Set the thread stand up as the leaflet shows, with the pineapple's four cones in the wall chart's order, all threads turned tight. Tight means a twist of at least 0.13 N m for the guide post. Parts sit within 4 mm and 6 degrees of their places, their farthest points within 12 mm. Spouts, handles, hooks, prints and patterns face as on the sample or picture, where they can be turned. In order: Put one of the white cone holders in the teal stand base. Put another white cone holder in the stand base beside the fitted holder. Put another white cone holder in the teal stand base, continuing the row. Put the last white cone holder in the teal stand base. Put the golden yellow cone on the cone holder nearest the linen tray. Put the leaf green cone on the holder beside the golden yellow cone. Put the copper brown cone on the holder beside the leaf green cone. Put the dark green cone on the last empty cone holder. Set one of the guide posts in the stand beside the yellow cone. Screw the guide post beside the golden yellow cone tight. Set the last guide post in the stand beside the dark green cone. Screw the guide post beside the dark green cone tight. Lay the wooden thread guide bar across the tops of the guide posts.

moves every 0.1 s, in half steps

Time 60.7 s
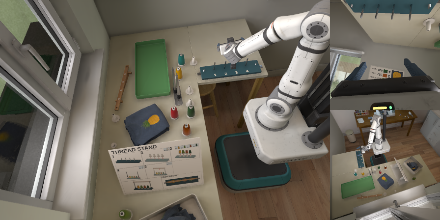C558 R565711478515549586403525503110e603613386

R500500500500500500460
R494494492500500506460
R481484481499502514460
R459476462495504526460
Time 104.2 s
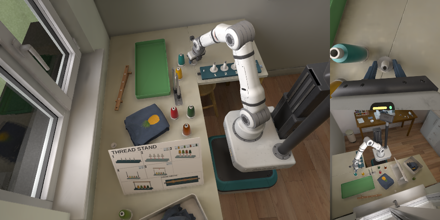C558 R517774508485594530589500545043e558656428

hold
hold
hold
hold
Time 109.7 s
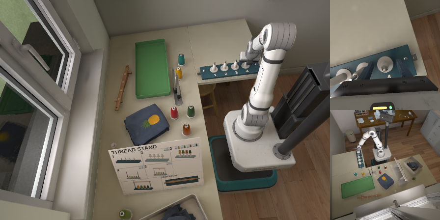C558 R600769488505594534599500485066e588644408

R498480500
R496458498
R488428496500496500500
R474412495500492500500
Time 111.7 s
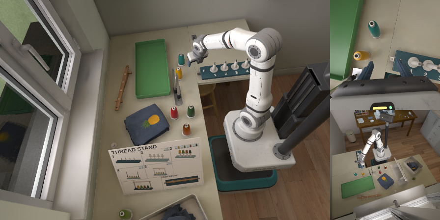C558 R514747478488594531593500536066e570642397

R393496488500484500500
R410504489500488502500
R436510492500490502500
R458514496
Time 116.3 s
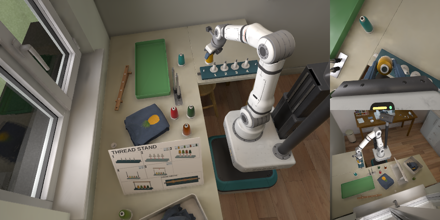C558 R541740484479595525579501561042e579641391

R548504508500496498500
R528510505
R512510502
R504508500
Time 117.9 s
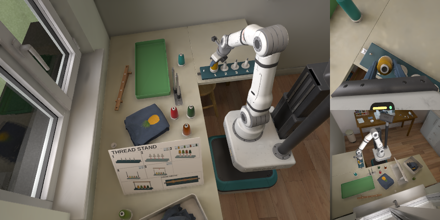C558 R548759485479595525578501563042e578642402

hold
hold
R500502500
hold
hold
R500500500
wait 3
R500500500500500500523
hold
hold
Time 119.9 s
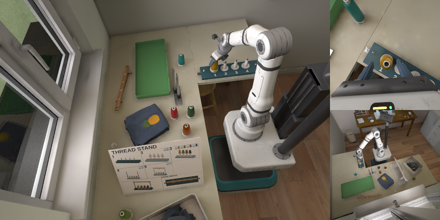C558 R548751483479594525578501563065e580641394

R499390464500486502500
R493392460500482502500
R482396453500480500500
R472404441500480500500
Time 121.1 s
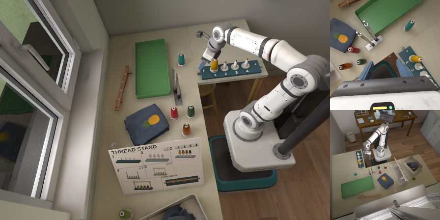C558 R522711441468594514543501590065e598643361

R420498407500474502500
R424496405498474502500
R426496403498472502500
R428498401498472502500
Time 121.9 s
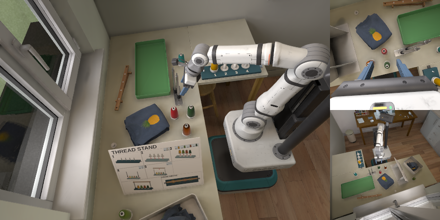C558 R494709402464593502508501600065e603642373

R438498394498470502500
R438496392498470502500
R440498392498472502500
R440498392498472502500
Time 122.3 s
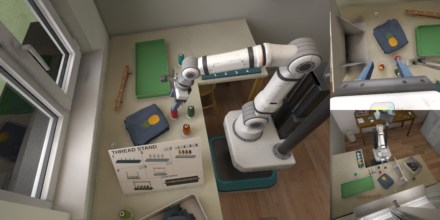C558 R482708381464593495488501599065e595640378

R440498394498472502500
R438498392498470502500
R440498392498470502500
R440498392498472502500
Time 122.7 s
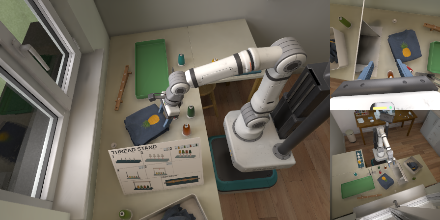C558 R470708359465593488468501595065e583640379

R440496392498472502500
R440498392498472502500
R440498392498472502500
R442498394498474502500
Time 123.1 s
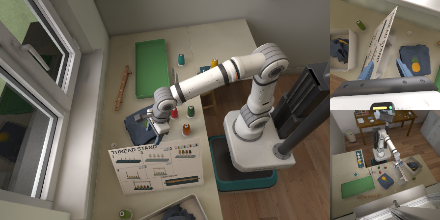C558 R459707338467592481451501587065e567641375

R442498394498474502500
R442502394498474502500
R442508394498474502500
R442516396498474502500
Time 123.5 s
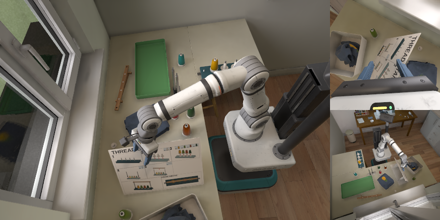C558 R449707319470592475438501578065e551646366

R444526400498474502500
R446540404498476502500
R447554410498478502500
R451566418498478502500
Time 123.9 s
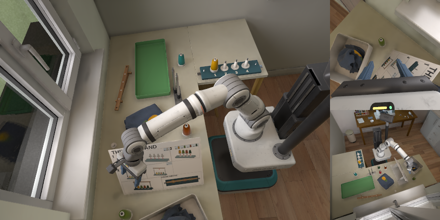C558 R436714297475592469424501564065e535655356

R453578426498478502500
R457586434498478502500
R462592439498480502500
R466592447498480502500
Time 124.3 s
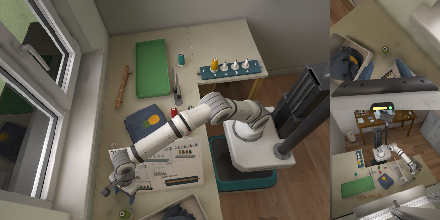C558 R428732283479591465415500552065e522667347

R470584453498484502500
R475570461500486500500
R481550471500490500500
R489534482
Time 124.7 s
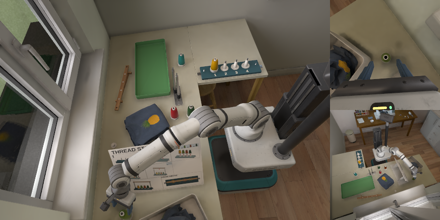C558 R422746275483591463410500543065e513679341

R494518490498498502500
R498510494500498500500
R498504498500498500500
R498502500
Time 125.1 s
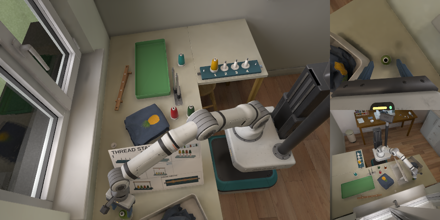C558 R421750273483591462409500541065e512681340

hold
R500500500
hold
hold
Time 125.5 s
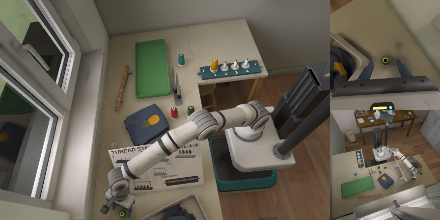C558 R421750273483591462409500541065e512681340

R498516496
R496534494
R496556488
R496564488
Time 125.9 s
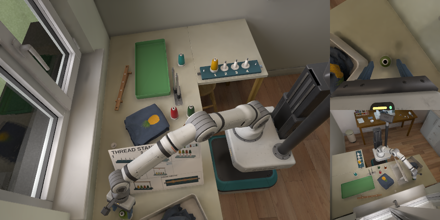C558 R421756272483591462409500541065e510684339

R496556488
R496540492
R498520496
R500512498
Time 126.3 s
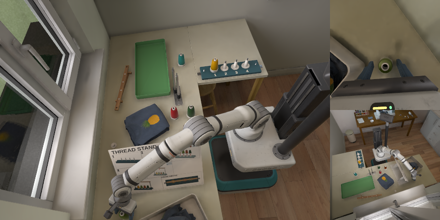C558 R420765270483591462409500541065e508688337

R500506500
R500504500
hold
hold
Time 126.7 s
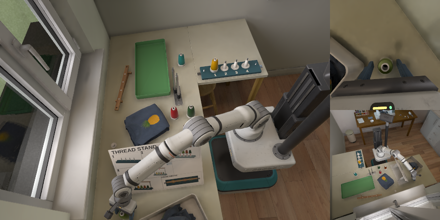C558 R420766270483591462409500542065e508688337

hold
R500498500500500500474
hold
hold
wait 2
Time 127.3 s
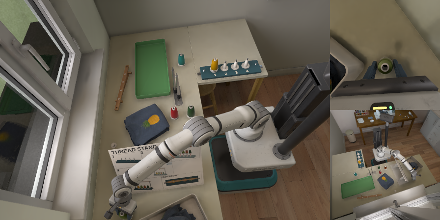C558 R420766270483591462409500541043e508688337

hold
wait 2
R504492502500500500496
R508476508
R515448515500502500500
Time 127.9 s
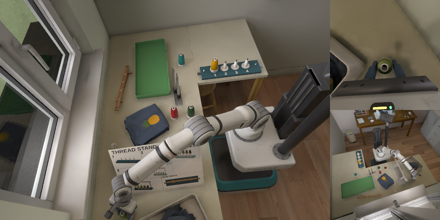C558 R420764271483591462409500541043e509687338

R519422525500508500500
R525404531500512500500
R527394535500516500500
R527392537500518500500
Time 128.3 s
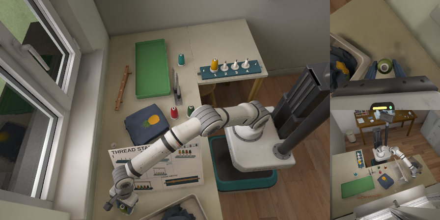C558 R425746276480591463412500548043e517675343

R527392537500520500500
R529394537500518500500
R529392537500520500500
R532396543502520500500
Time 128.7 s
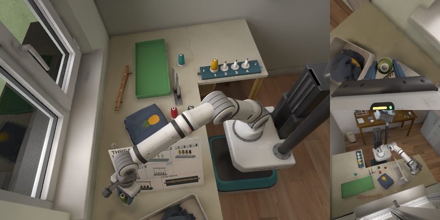C558 R430725284475591466420500560043e527663349

R534400551502520500500
R538410561500520500500
R541418571500522498500
R545432580500522498500
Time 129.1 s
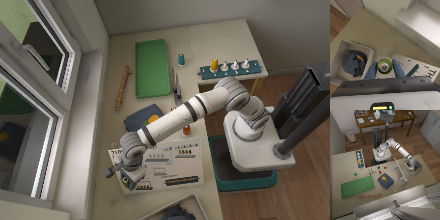C558 R438706296471591471429500571043e538654356

R547444590500524500500
R550460598500524500500
R552472602500524500500
R550484604502524498500
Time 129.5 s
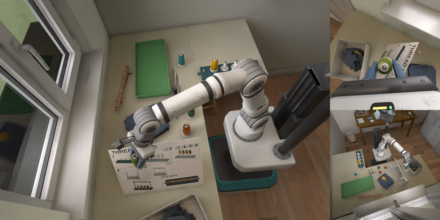C558 R448697315466591475442500582043e553645366

R550490606502524498500
R550492606500524500500
R550494606500524500500
R550494606502526500500
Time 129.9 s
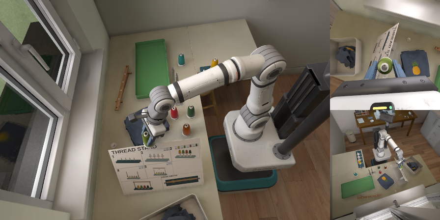C558 R458695336462591481457501590043e569641375

R550496606502526498500
R550496606500526500500
R550494608500526500500
R550494608502526500500
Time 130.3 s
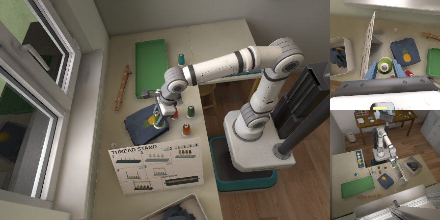C558 R468694358460591488474501597043e584640379

R550494608502526498500
R550494606502526498500
R550494606500526498500
R550494608500526500500
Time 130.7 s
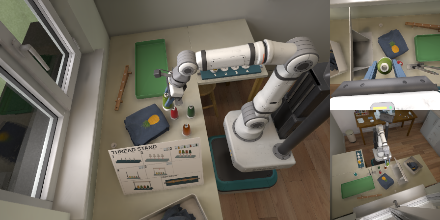C558 R478693380459591496492501600043e596640379

R550494608502526500500
R552494608502526500500
R552494606502526498500
R554496606502526498500
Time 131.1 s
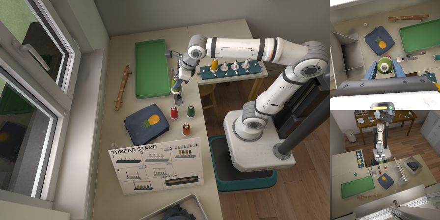C558 R489692402459591503510501600043e603642373

R558496604502526500500
R562496602500526500500
R568498600500526500500
R570500597500526498500
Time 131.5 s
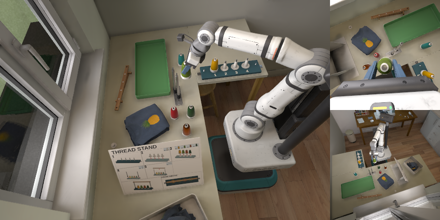C558 R501692422460591510527501596043e604643366

R576500593502526498500
R579500591502526498500
R583500587502526500500
R585502585502524500500
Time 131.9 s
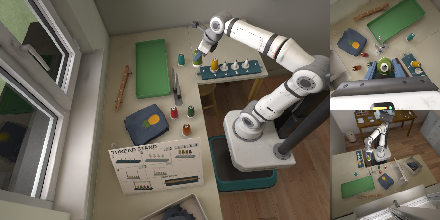C558 R517692440462591518544501590043e600643359

R587504581500524498500
R587508581500524498500
R587514581500524498500
R587524579502522498500
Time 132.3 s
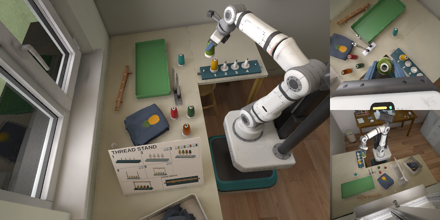C558 R535694456466591523558501581043e593643357

R583538577502522498500
R577552573500522500500
R569566569500522500500
R562578564502522498500
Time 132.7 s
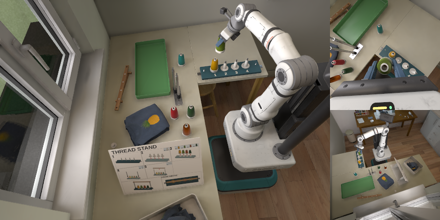C558 R551704470470591528570501572043e587641363

R552590556502520498500
R544598548500518500500
R536604545500518500500
R531600539500518500500
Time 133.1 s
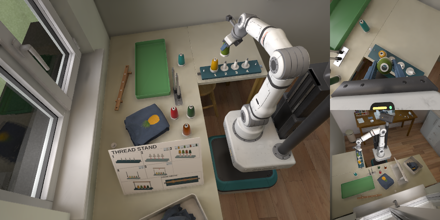C558 R560723480474591532579501561043e584640373

R525590531500516498500
R521572525500512498500
R515552519502508500500
R510534512
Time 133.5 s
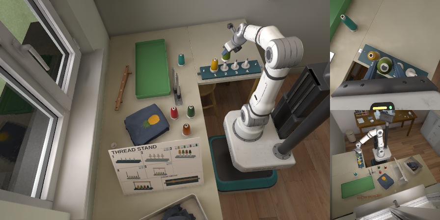C558 R565738486477591534584500554043e583640384

R504518506500504500500
R502510504
R500504502
hold
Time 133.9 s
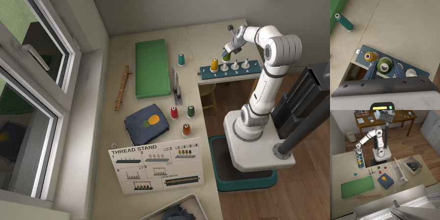C558 R565741487478591535585500553043e583640386

R500500500
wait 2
R500514500500496500500
R500532500498494500500
R500552500
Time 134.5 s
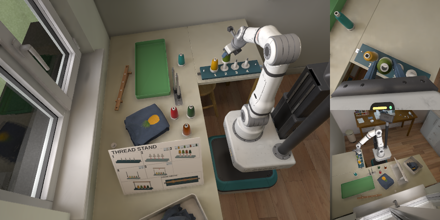C558 R565744487477591534584501554043e583640388

R500562500
R500562500
R500556500
R500540500
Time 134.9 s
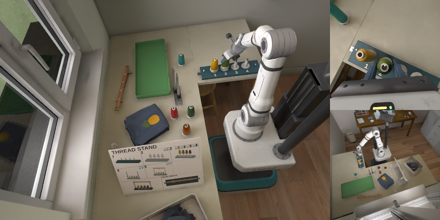C558 R565756487477591533584501555043e583641397

R500526498
R500510500
hold
hold
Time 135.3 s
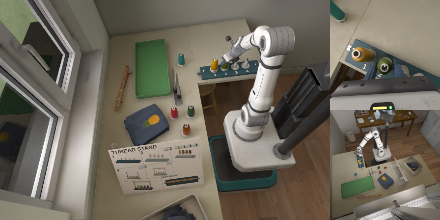C558 R565760487477591534584501555043e582642399

R500500500500500500500
hold
hold
hold
R500500500500500500523
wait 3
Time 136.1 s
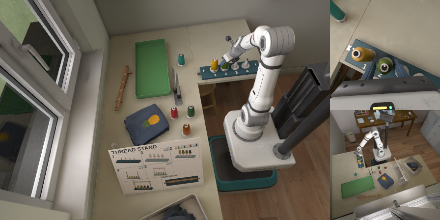C558 R565760487477591534584501555057e582642399

hold
hold
R500494496
R502478488
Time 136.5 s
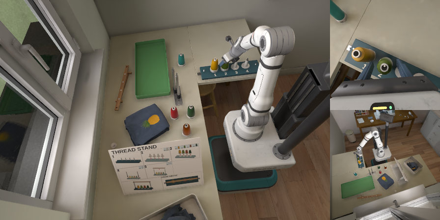C558 R565759486477591534584501555066e582642399

R503456476500498500500
R501438464500494500500
R490434448500488500500
R469446427498478498500
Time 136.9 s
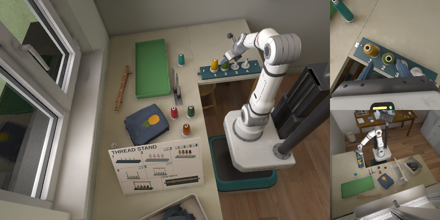C558 R565749480476591533581501558066e583640385

R449464412498470498500
R436480404498464498500
R432490404498460498500
R430496407498458498500
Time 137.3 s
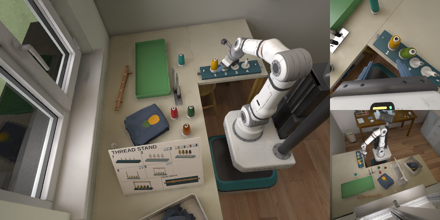C558 R554743461471592526566500575066e585640368

R433498410498458498500
R435500412496458498500
R437500414498458498500
R439502414498458498500
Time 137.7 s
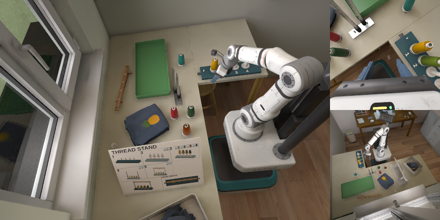C558 R541743443467593516542500591066e592642359

R441500414498458498500
R441500416498458498500
R441500416498458498500
R443500414498458498500
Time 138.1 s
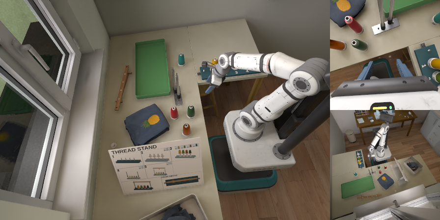C558 R529743426466594505514500599066e599643358

R445500414498458498500
R445502412498458498500
R443502410500458498500
R441502408500458498500
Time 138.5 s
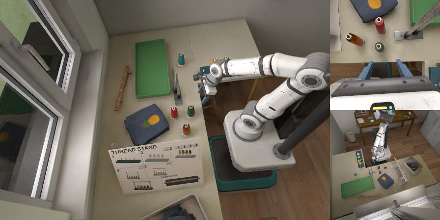C558 R518743409468595495485500599066e605643364

R440502404500460498500
R440504400498460498500
R440508402498460498500
R445516410498464498500
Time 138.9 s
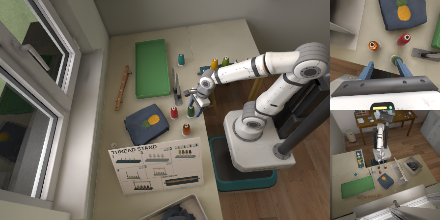C558 R507744389472595487458500591066e601641374

R453520426500472500500
R468520445500482500500
R479518467500488500500
R487514482498492500500
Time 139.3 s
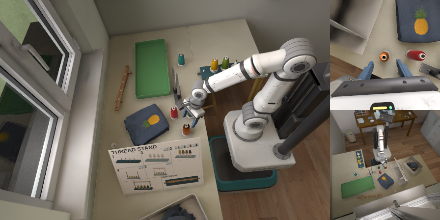C558 R500748378475596484446500584066e592640378

R494510492
R498506496
hold
hold
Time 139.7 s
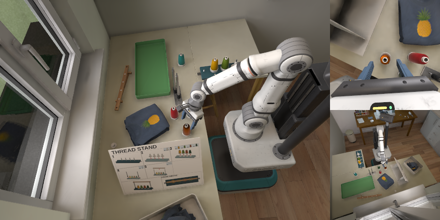C558 R499749377475595483444500583066e590640378

hold
R498518498
R494536496
R492556494
